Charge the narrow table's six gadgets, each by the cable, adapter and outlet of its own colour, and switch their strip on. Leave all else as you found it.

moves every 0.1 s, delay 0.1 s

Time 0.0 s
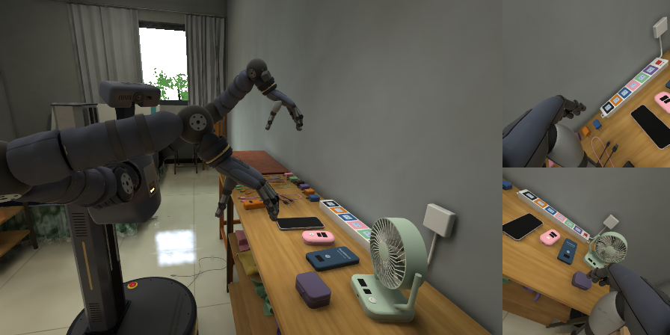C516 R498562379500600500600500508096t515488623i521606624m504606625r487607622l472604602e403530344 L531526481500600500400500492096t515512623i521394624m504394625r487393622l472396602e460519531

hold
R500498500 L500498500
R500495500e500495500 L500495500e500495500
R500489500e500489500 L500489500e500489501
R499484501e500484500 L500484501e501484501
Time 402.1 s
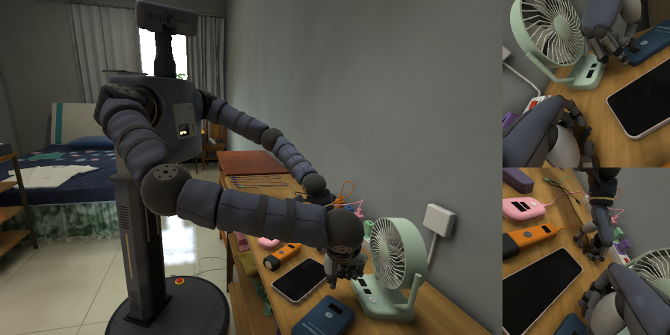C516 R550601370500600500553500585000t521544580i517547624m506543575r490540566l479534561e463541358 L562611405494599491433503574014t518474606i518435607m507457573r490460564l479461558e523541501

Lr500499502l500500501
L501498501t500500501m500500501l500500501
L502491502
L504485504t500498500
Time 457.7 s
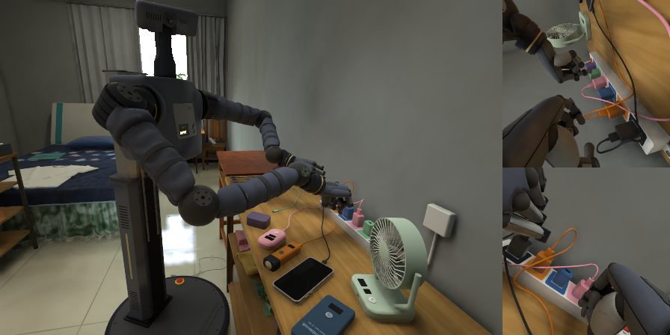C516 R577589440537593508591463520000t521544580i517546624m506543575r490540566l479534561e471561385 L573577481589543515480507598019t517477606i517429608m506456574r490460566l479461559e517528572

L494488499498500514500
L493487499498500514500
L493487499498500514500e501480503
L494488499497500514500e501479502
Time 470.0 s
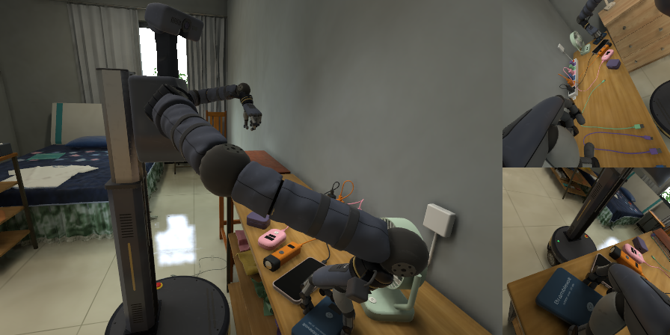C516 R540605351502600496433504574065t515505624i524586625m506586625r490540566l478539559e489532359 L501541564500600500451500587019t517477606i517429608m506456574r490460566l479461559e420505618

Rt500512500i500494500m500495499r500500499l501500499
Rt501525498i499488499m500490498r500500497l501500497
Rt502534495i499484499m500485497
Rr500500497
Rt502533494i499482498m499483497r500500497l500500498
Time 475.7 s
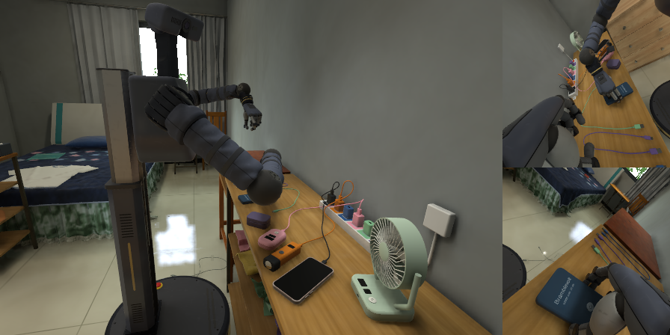C516 R508605506500600500462500593062t515508624i523584625m506585625r490543556l478542550e510557406 L501541564500600500451500587019t517477606i517429608m506456574r490460566l479461559e420505618

hold
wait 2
Rt500517499i500491500m500492499
Rt500499500i500499500m500499500
Rt500498500i500502500m500501500
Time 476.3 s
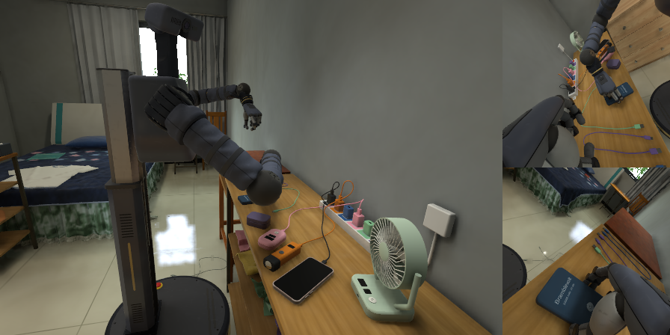C516 R508605506500600500462500593063t515507624i524585625m506585625r490543556l478542550e510557406 L501541564500600500451500587019t517477606i517429608m506456574r490460566l479461559e420505618

Rt500498500i500503500m500503500
Rt500498500i500504500m500504500
Rt500493500i500507500m500508500r500499502l500499501
R500501500i500507500r500497503l500498505
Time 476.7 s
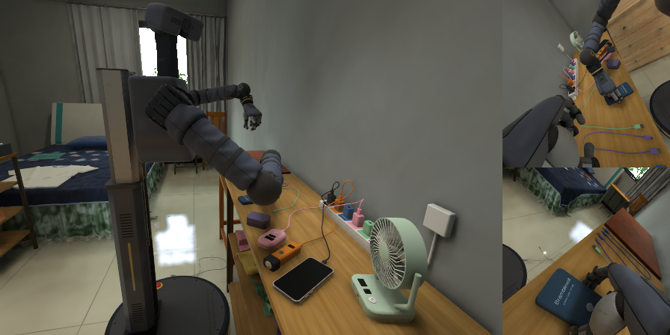C516 R508605506500600500462500593070t515504624i524588625m506588625r490543556l478542550e510557406 L501541564500600500451500587019t517477606i517429608m506456574r490460566l479461559e420505618

Rt500496500r500498506l500499504
Ri500502500r500499504l501498504
Rt500501500r500500503l501499504
Rr500500502l501499504
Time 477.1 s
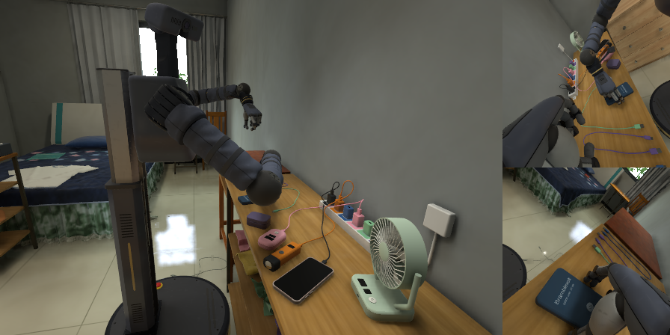C516 R508605506500600500462500593081t515498624i524594625m506594625r490540561l478539555e510558406 L501541564500600500451500587019t517477606i517429608m506456574r490460566l479461559e420505618

Rr500500502l500500504
Rr500500502l500500502
Rr500500502
R500494500r500500502
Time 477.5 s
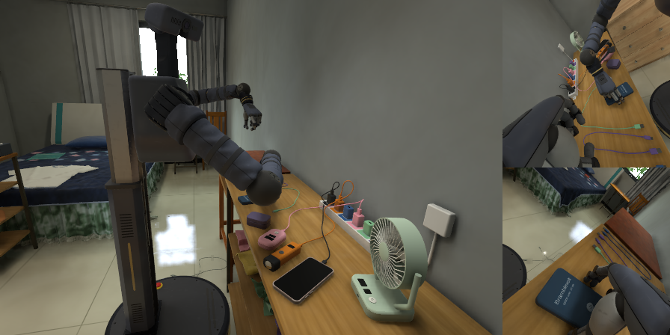C516 R508605506500600500462500593080t515499624i524594625m506594625r490540564l478539559e510558406 L501541564500600500451500587019t517477606i517429608m506456574r490460566l479461559e420505618

R500486500r500500502
R500480499
R500479499
R500484500
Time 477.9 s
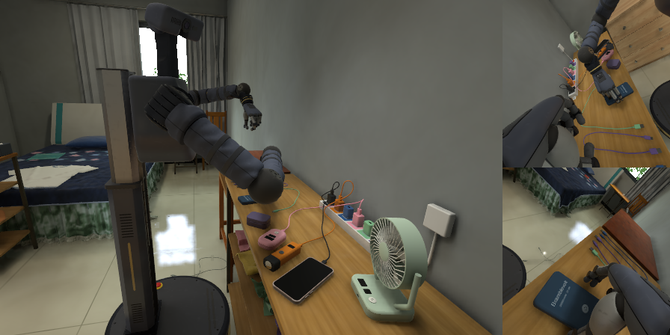C516 R508599506500600500462500593080t515499624i524594625m506594625r490540566l478539559e512555406 L501541564500600500451500587019t517477606i517429608m506456574r490460566l479461559e420505618

hold
hold
R500500500
hold
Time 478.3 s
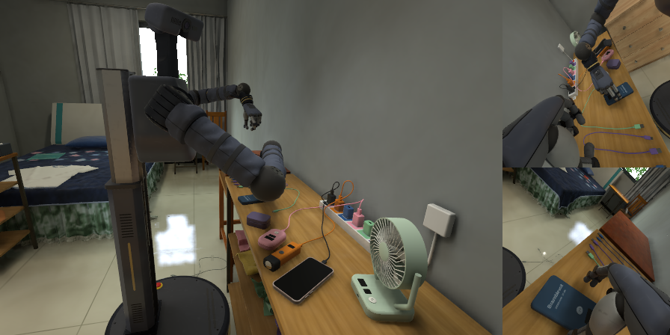C516 R508596506500600500462500593080t515499624i524594625m506594625r490540566l478539559e512554406 L501541564500600500451500587019t517477606i517429608m506456574r490460566l479461559e420505618

Lt500500501i500499502m500500501
Lt501505509i500492510m499500512
Lt502518517i501479517m498487535
Lt499529516i505470514m499456548
